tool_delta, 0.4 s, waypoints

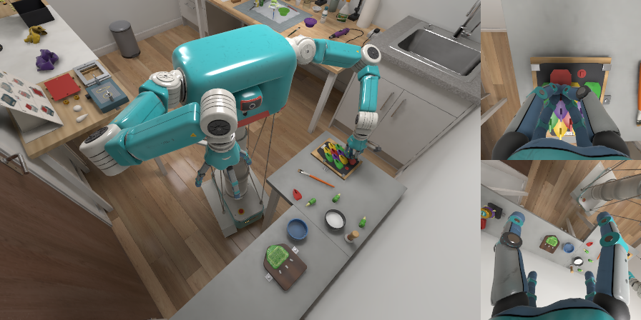R -38 526 309, 0 100 0, 89 0 46, 126, tips 0 -73 123, 72 0 123, 0 72 123, -72 0 123. L 533 907 623, 8 99 -15, -7 -14 -99, 2, tips 0 6 123, 6 0 124, 0 -9 123, -9 0 124. Base. Camera 965, 1 83 55, 100 -1 0

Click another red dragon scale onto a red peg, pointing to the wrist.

R500500500 L500498508500500500498t500493496i487500493m500511494r514500492 B500500500
